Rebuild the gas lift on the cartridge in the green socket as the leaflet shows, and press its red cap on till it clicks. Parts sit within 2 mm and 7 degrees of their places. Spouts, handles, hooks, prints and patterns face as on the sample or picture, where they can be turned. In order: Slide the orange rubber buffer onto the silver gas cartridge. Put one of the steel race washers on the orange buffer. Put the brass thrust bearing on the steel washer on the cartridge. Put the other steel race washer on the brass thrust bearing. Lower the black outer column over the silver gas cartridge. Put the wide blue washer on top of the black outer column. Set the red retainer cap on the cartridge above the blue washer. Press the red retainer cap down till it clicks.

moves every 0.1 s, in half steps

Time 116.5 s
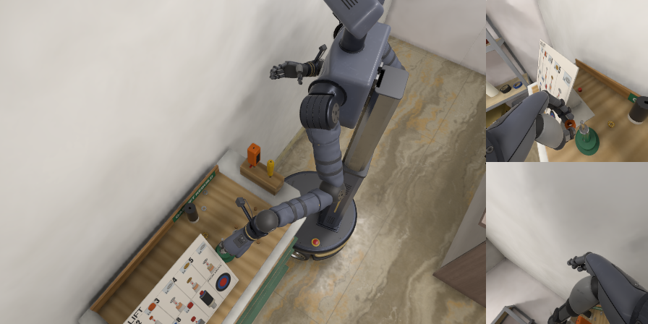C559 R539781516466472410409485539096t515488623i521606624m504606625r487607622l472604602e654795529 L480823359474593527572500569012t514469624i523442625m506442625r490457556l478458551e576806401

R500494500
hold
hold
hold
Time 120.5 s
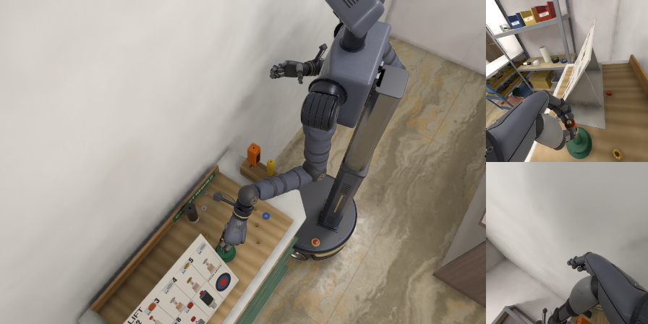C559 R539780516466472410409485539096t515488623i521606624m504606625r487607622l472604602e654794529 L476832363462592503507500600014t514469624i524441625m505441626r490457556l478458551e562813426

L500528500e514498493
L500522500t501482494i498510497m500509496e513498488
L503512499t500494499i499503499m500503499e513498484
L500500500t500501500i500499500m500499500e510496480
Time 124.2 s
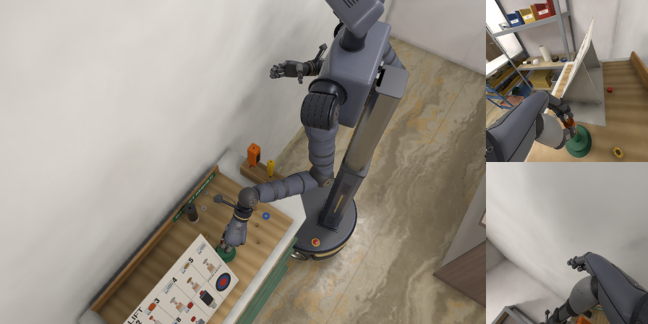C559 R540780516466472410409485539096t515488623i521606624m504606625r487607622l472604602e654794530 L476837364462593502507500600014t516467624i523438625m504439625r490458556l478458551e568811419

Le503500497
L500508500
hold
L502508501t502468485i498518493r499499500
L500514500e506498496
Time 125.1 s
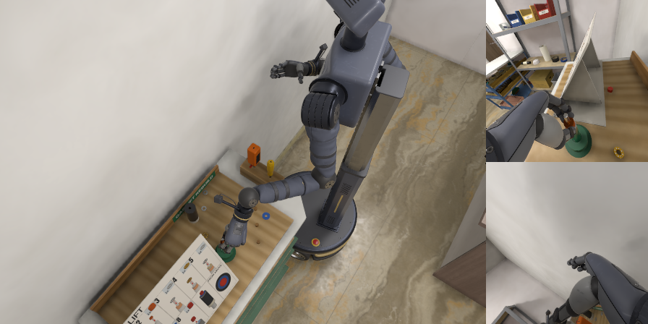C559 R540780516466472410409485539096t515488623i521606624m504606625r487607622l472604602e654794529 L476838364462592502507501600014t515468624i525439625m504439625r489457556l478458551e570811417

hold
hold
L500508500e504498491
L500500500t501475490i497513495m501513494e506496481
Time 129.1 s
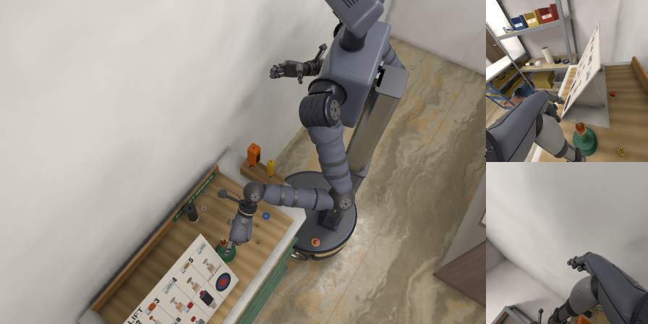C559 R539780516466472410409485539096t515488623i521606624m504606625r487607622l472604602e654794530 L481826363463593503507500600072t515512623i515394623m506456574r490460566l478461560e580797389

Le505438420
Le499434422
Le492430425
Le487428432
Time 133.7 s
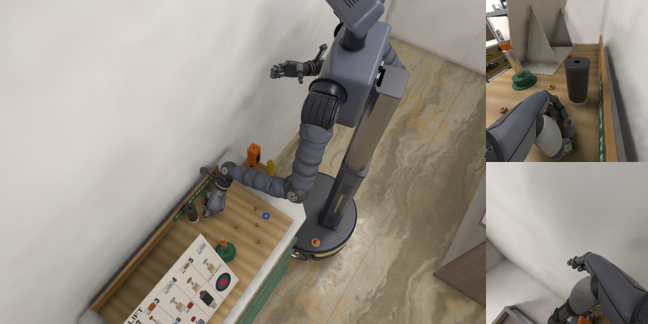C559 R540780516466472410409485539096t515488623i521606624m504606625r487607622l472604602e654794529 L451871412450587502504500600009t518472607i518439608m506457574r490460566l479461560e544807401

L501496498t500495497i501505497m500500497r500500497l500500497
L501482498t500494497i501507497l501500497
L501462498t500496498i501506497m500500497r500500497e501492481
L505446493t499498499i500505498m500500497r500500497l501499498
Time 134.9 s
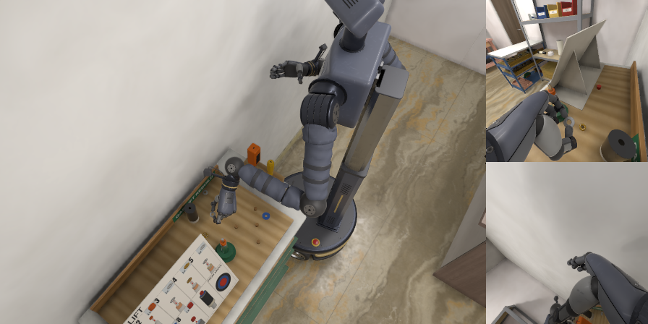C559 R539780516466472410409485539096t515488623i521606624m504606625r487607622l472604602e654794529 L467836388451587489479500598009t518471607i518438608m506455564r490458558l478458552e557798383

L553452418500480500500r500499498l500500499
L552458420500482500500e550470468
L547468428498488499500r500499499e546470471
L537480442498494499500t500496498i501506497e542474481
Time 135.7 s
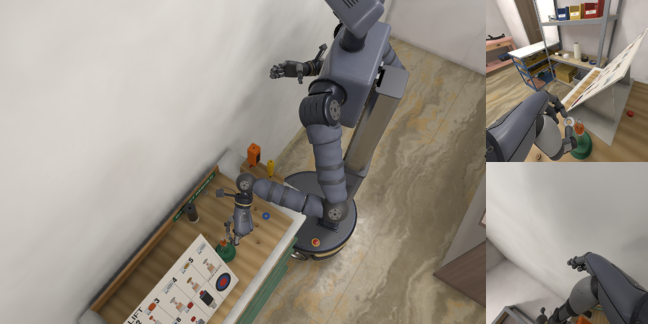C559 R539780516466472410409485539096t515488623i521606624m504606625r487607622l472604602e654794530 L481828366454587483466500594009t518471606i518438608m506455564r490458557l479459552e572790376

L500502500
hold
L500500500
L490500498
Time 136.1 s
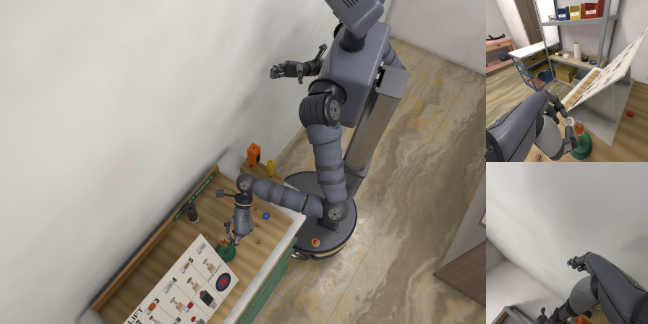C559 R539780516466472410409485539096t515488623i521606624m504606625r487607622l472604602e654794530 L481828365454587483466500594009t518471607i518438608m506456566r490458559l479459553e572790376

L479500494
L475504492
L478510491
L485514494
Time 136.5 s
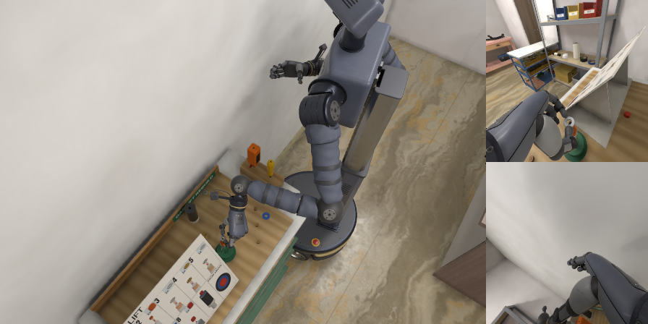C559 R539780516466472410409485539096t515488623i521606624m504606625r487607622l472604602e654794530 L477829364454587483466500594009t518471607i518438608m506456566r490458559l479459553e568791376

L494516498
L500518500
L501520503e501500503
L499524502e499500502
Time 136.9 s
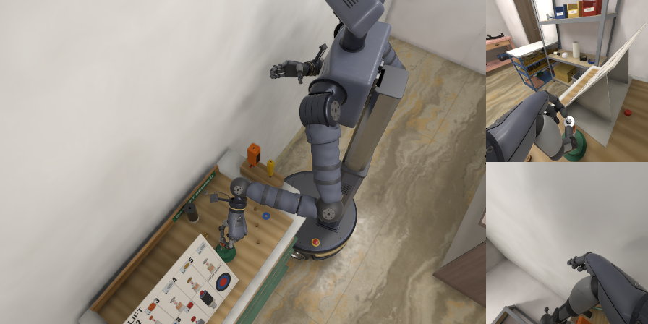C559 R539780516466472410409485539096t515488623i521606624m504606625r487607622l472604602e654794530 L476833364454587483466500594009t518471607i518438608m506456566r490458559l479459553e567792377

L500526500e501504503
L500524500e502506505
L500520500i500503498l500500501e500504504
Lt500499500i500501500l500500501
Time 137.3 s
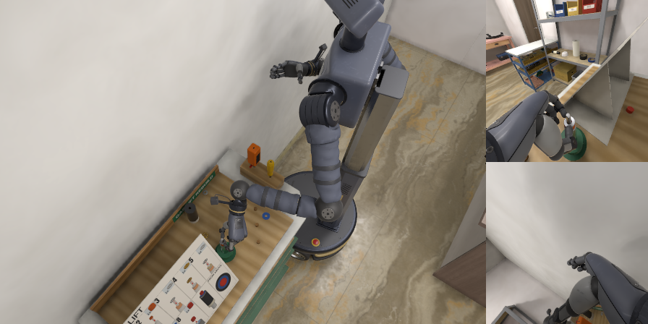C559 R539780516466472410409485539096t515488623i521606624m504606625r487607622l472604602e654794530 L476838364454587483466501594009t518471607i518438608m506456566r490458559l479459553e567793378

L500498500t500501500i500499500l500500499
Lt500503500i500498500l500500499
Lt500504500i500496500
Lt499507500i499491500m500500502r500501502l500500502
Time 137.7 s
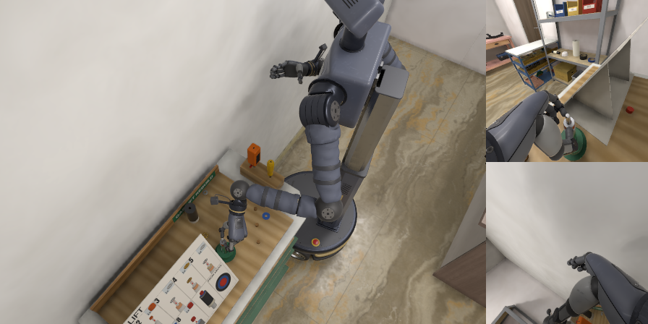C559 R539780516466472410409485539096t515488623i521606624m504606625r487607622l472604602e654794530 L476838364454587483466500594013t518474607i518435608m506456566r490458559l478460553e567793378

Li499492500m500500505r500502503l501501504
Lm500500506r500502503
L500496500m500500505r500501503l501501504
L500484500l500500502
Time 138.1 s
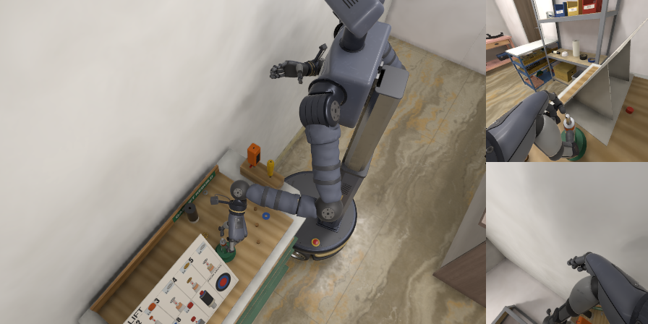C559 R539780516466472410409485539096t515488623i521606624m504606625r487607622l472604602e654794530 L476837364454587483466500594021t517479607i517428608m506457573r490460563l479461558e567793378

L500466500r500500502l500500502
L499448502m500500501r500500502
L493438506e486488486
L483442515r500499501e470492488
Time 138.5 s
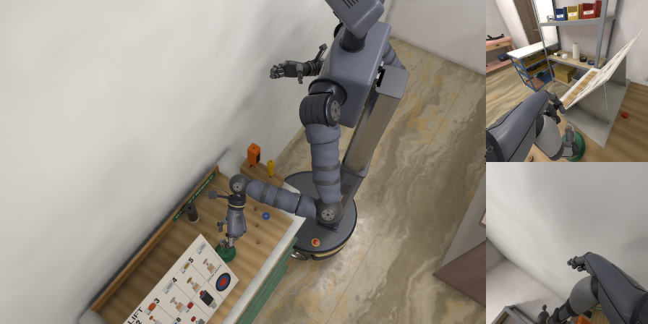C559 R539780516466472410409485539096t515488623i521606624m504606625r487607622l472604602e654794530 L475828364454587483466500594021t517479607i517428608m506457574r490461565l479461559e566791376

L470454525e457502495
L460480535e446512506
L453508541e443518518
L452542543e447522528
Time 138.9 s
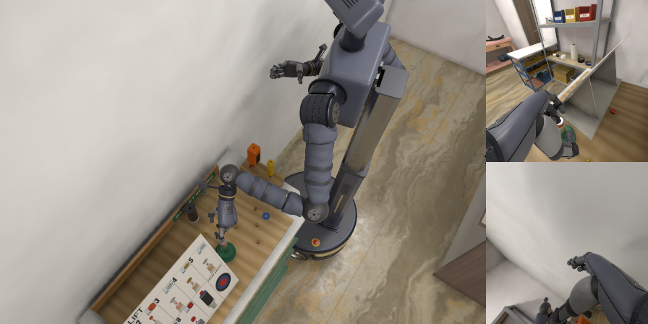C559 R539780516466472410409485539096t515488623i521606624m504606625r487607622l472604602e654794530 L466824372454587483466501594021t517479607i517428608m506457574r490460566l479461559e555793377

L455568542e458526535
L462584534e467526538
L470590527e476524538
L478596521e482524538
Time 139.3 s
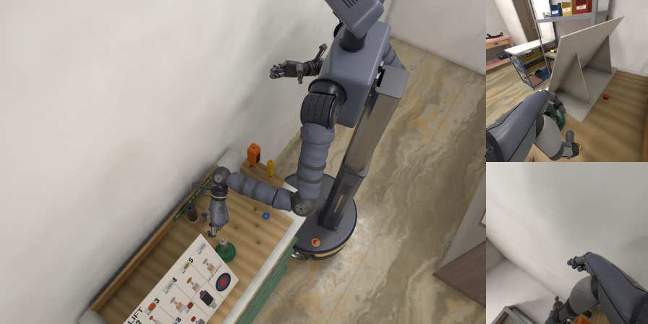C559 R539780516466472410409485539096t515488623i521606624m504606625r487607622l472604602e654794529 L458843379454587482466501594021t517479607i517428608m506457574r490460566l479461559e548799385

L484596517e485522537
L488592513e488518534
L493582508e488514530
L498562504e492510520
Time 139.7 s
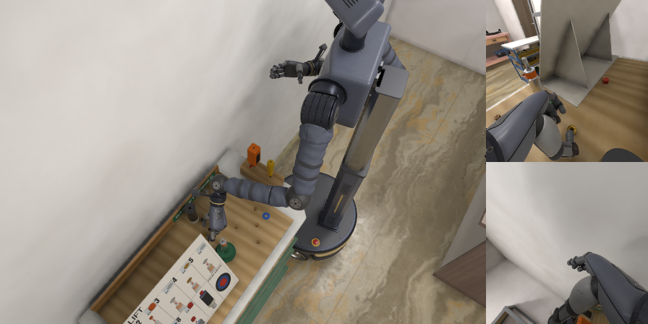C559 R539780516466472410409485539096t515488623i521606624m504606625r487607622l472604602e654794529 L455862382454587483466501594021t517479607i517428608m506457574r490460566l479461559e544803393

L501540503
L500520500
hold
hold
hold
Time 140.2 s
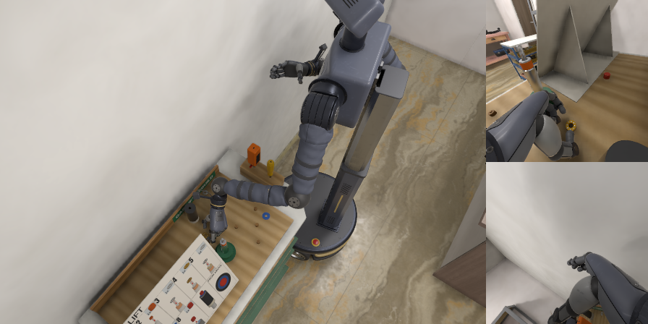C559 R539780516466472410409485539096t515488623i521606624m504606625r487607622l472604602e654794529 L455866382454587483466500594021t517479607i517428608m506457574r490460566l479461559e544804395

L498510499
L496520498
L496522500
L496518500t500496500i500505500
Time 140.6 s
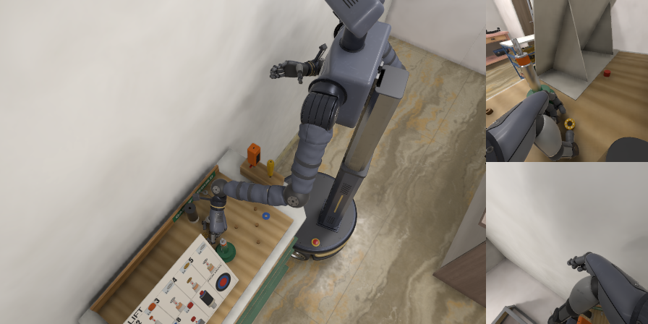C559 R539780516466472410409485539096t515488623i521606624m504606625r487607622l472604602e654794529 L455869381454587483466501594021t517479607i517428608m506457574r490460566l479461559e542804396

L498512499t500495500
Li501505500
Lt500497500i501506500
hold
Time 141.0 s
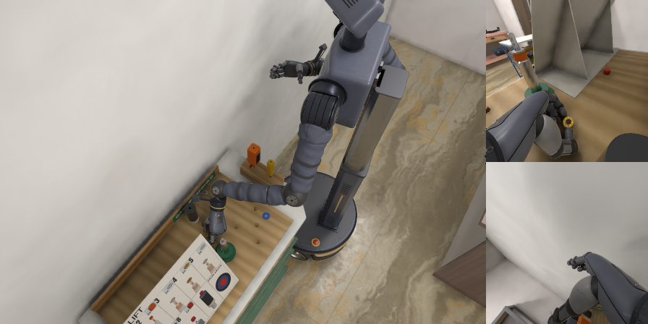C559 R539780516466472410409485539096t515488623i521606624m504606625r487607622l472604602e654794529 L454871381454587483466500594014t517474607i517434608m506457574r490460566l479461559e542804397

Lt500498500i500506500
Lt500497500i500506500
Li501506500
Lt500500499i500502499
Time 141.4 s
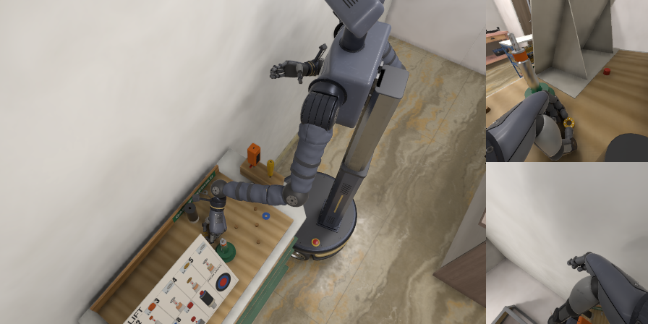C559 R539780516466472410409485539096t515488623i521606624m504606625r487607622l472604602e654794529 L454870381454587483466500594009t517472607i518440609m506457574r490460566l479461559e542804397

Lt500497498i501503497m500500499r500500499l500500499
Lt500494497i501506496m500500497r500500497l500500497
L500500500l501500497
L500490500t500497498i501505498m500500497r500500497
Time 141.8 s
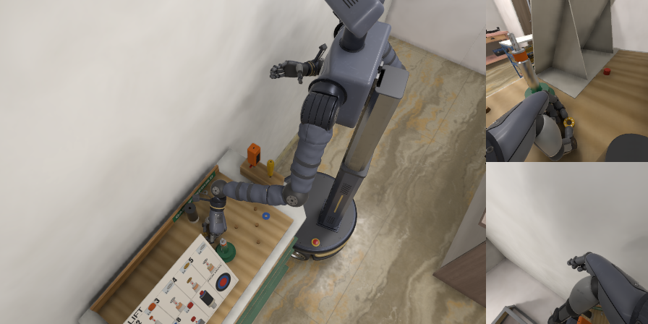C559 R539780516466472410409485539096t515488623i521606624m504606625r487607622l472604602e654794529 L454871381454587483466500594009t518471607i518439609m506456572r490460563l479461557e542804397

L500478500t500499498i501504498m500500497r500500497l501499498
L500464500m500500497l500500498
L503452499t499499498m500500497r500499498l500499498
L507432499e512488470
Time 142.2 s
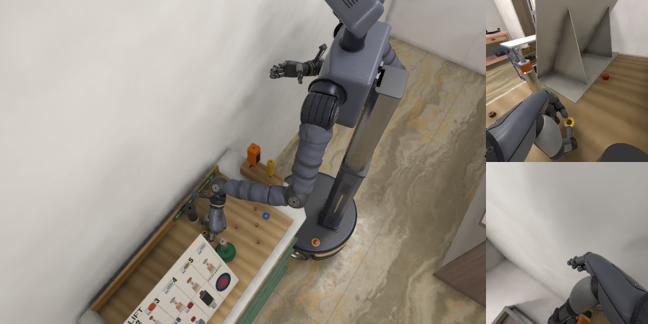C559 R539780516466472410409485539096t515488623i521606624m504606625r487607622l472604602e654794529 L455865381454587483466500594009t518472607i518439609m506456568r490460561l479460555e544803394

L512412496e515482463
L520402498e521482465
L529402497t500498498m500499499r499499499e525482465
L542408491t500497498i501505497m500499498r499499498l500500499e532480463
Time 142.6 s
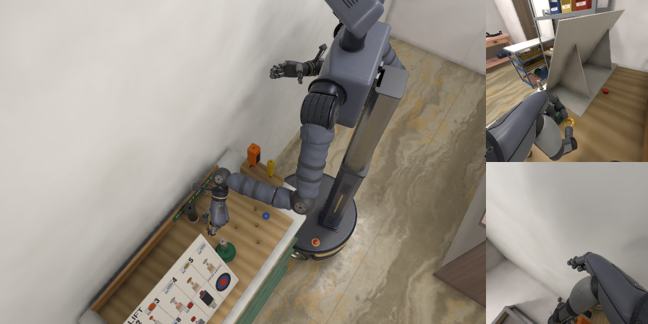C559 R539780516466472410409485539096t515488623i521606624m504606625r487607622l472604602e654794530 L458846381454587483466500594009t518472607i518439609m506456567r490459560l479459554e548800386

L553414481t500496498i501506497m500499498l500499498e544476462
L564428466m500500498r500499498e557470461
L569442453t499496497i501508496m500500498r500499498e568466461
L565464447t499496497r500499498l500500499e571466469
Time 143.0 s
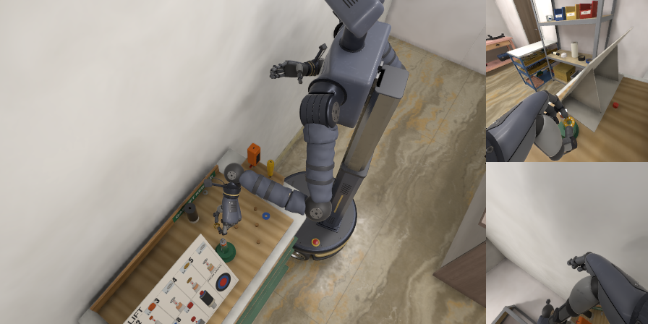C559 R539780516466472410409485539096t515488623i521606624m504606625r487607622l472604602e654794530 L472827374454587483466500594009t518471607i518439609m506455564r490458557l479458552e561793378

L555484449e566472477
L537504463t499497497i501507496e547482491
L516516481t499499498i501505498e526494500
L505514493t499500498i501504498m500500501r500500501l501500501e510498502
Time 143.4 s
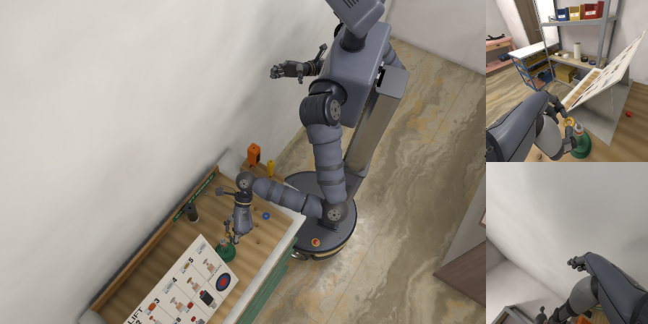C559 R540780516466472410409485539096t515488623i521606624m504606625r487607622l472604602e654794530 L481826366453587483466500594009t518471607i518439609m506455563r490457556l478459551e571789375

Lm500500502r500501502l501501502
Lm500500503r500501502
Lr500501502
L498500499
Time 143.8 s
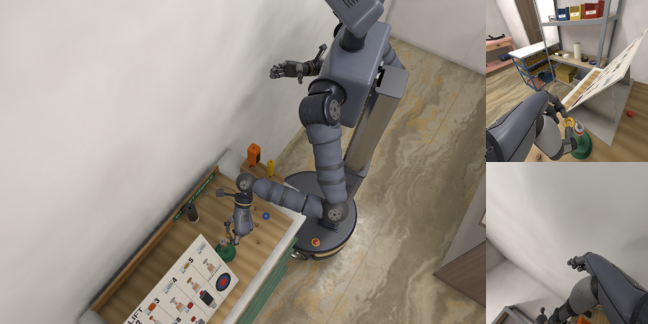C559 R539780516466472410409485539096t515488623i521606624m504606625r487607622l472604602e654794529 L481827366454587483466500594010t517472606i518439608m506455566r490458559l479459553e572789375

L491500496
L481502492
L476504490
L478508491
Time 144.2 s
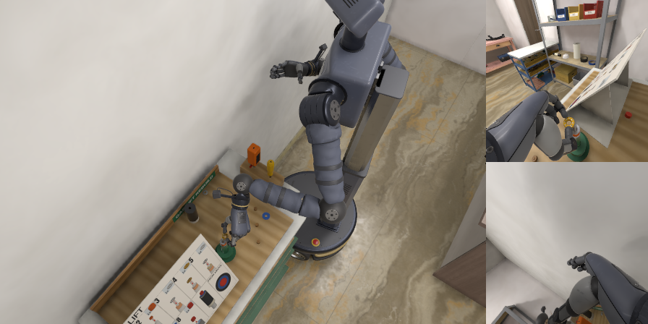C559 R539780516466472410409485539096t515488623i521606624m504606625r487607622l472604602e654794529 L478828364454587483466501594010t517472606i518439608m506455566r490459559l479460553e569790375

L484512496
L494516500
L498516499
L502518501
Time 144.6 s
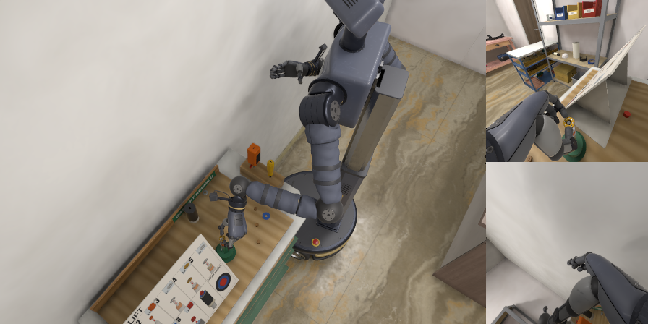C559 R539780516466472410409485539096t515488623i521606624m504606625r487607622l472604602e654794529 L476831363454587483466500594010t517472606i518439608m506455566r490459559l479460553e567791376

L502522501e500502500
L500526500e500502500
L500524500e500502504
L500518500i500503499e500504504
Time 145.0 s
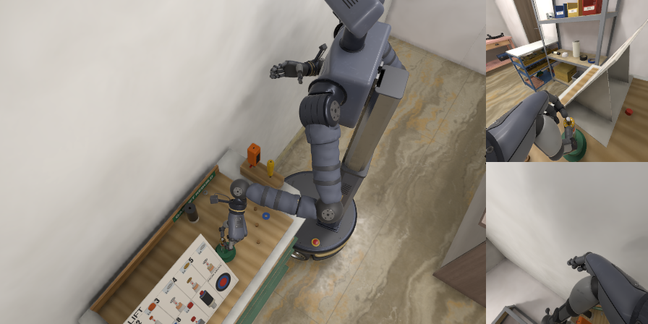C559 R539780516466472410409485539096t515488623i521606624m504606625r487607622l472604602e654794530 L476836363454587483466501594010t517472606i518439608m506455566r490459559l479460553e567791376

Lt500499500i500501500e501502503
L500498500t500501500i500499500
Lt500503500i500498500
L500498500t500504500i500496500
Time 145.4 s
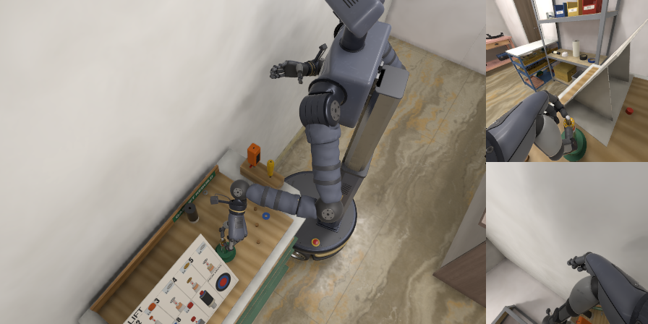C559 R539780516466472410409485539096t515488623i521606624m504606625r487607622l472604602e654794529 L476837363454587483466500594011t517473606i518438608m506455566r490459559l479460553e567791377

Lt499507500i499489499m500501504r500500502l500501502
Lt499504500i499491499m500501505l500502503
Lm500500505l501502503
L500498500m500500504r500500502l501501503
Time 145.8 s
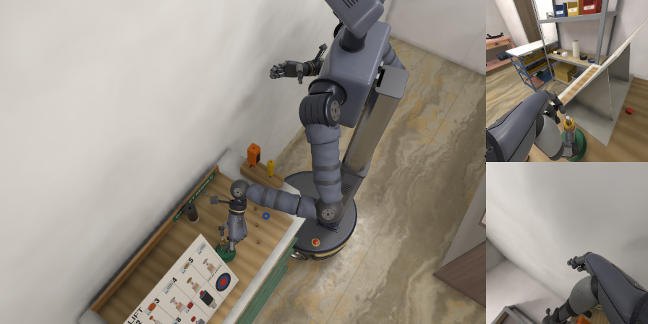C559 R539780516466472410409485539096t515488623i521606624m504606625r487607622l472604602e654794529 L476837363454587483466500594022t517479606i517428607m506456571r490459561l479461556e567791377

L500484500
L499466502r500500502
L498458504m500500501r500500502l500500501
L496460509r500500502e489492489
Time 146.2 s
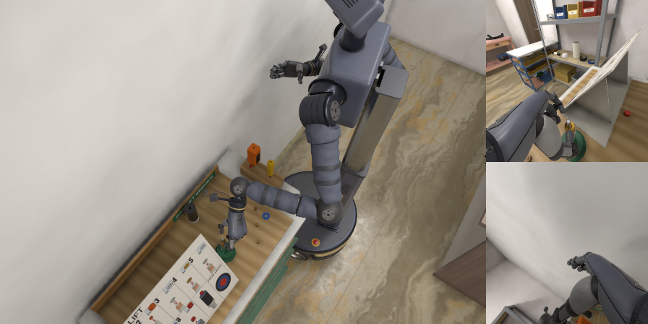C559 R539780516466472410409485539096t515488623i521606624m504606625r487607622l472604602e654794529 L476831364454587483466500594022t516479606i517428607m506456574r490459564l479462558e567791376

L488472530l500499501
L477490551500504500500r500501501
L469506571500512500500r500501501l500499501
L466516583500522500500r500501501e469514513
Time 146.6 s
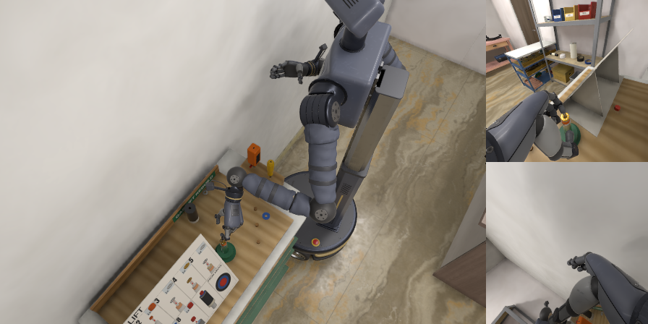C559 R539780516466472410409485539096t515488623i521606624m504606625r487607622l472604602e654794529 L471828374453587485470501595022t516479606i517428607m506456574r490460565l479461559e561793377

L470522585500528500500e475508509
L472524579502532501500e480506507
L474526574502534501500e485504505
L476526568500536500500
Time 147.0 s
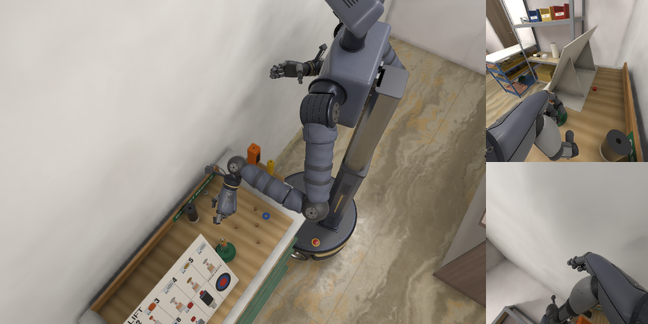C559 R539780516466472410409485539096t515488623i521606624m504606625r487607622l472604602e654794529 L465832390451587494489500599022t516479606i517428607m506456574r490460566l479461560e556794379

L476524564500536500500
L476526564502536501500
L479528563502536501500
L481530563502536501500e484500498
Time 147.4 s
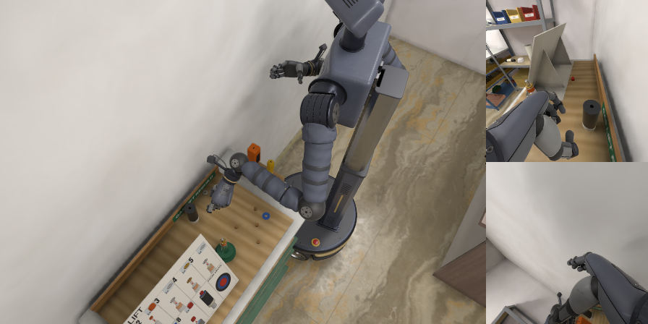C559 R539780516466472410409485539096t515488623i521606624m504606625r487607622l472604602e654794529 L460838405451587508516500599022t516479606i517428607m506456574r490460566l479461560e553795380

L480536565500536500500e480500501
L478544564500534500500e479506509
L478554564500532500500e479512520
L479566563503528499500e480518527
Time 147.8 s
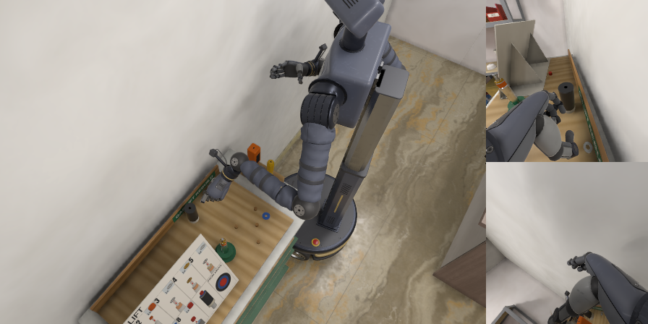C559 R539780516466472410409485539096t515488623i521606624m504606625r487607622l472604602e654794530 L456847419455587520541501591022t516479606i517428607m506456574r490460566l479461560e548797382

L483572551502522501500e485520531
L490574535500514500500e491520533
L495560517e496516526
L500542506
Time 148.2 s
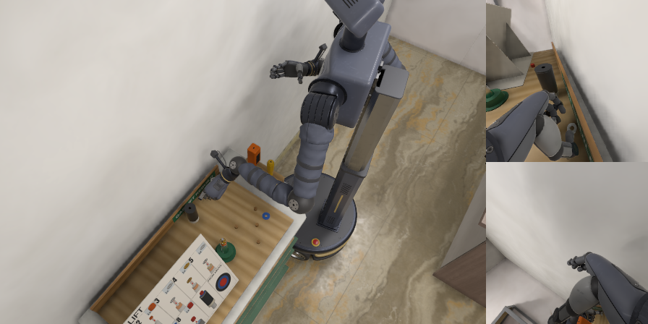C559 R539780516466472410409485539096t515488623i521606624m504606625r487607622l472604602e654794529 L452863430458587526554500584022t516479606i517428607m506456574r490460566l479461560e546801389

L502522501
hold
hold
hold
hold
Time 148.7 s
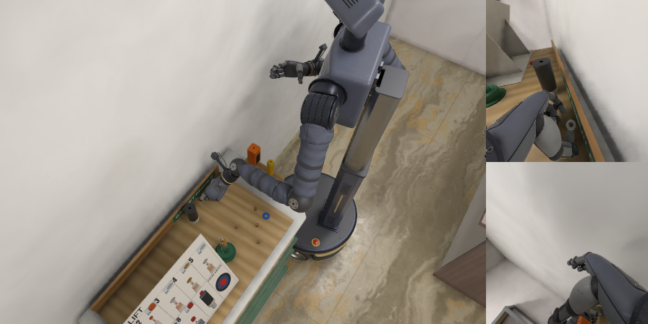C559 R539780516466472410409485539096t515488623i521606624m504606625r487607622l472604602e654794530 L452866430458587526553500585022t516479606i517428607m506456574r490460566l479461560e546802390

L497510501
L495520502
L495524502
L497520501t501496500i500504500
